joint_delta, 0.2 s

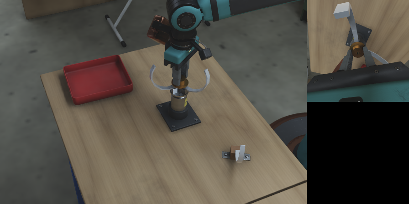R joints 10 -5 108 0 77 39, 592 -91 156, 0 0 -100, 75 66 0, 31. Camera 906 810 988, -18 -69 -70, -97 25 0

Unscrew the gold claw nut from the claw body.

R500500499500502210470
